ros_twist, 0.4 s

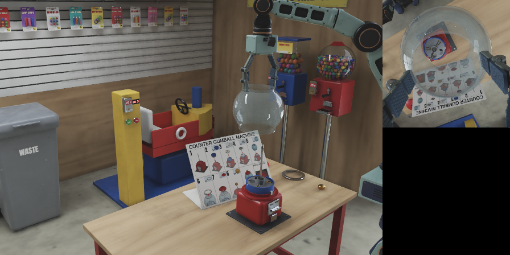R 442 314 1329, 0 0 -100, 20 98 0, 108. Base. Camera -414 1337 1604, 73 -60 -31, -64 -77 0

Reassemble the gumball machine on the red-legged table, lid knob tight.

twist: {linear: {x: 0.000, y: 0.000, z: 0.000}, angular: {x: 0.00, y: 0.00, z: 0.00}}
gripper: {position: 0.098}
cmd_vel: {linear: {x: 0.000, y: -0.057}, angular: {z: 0.000}}
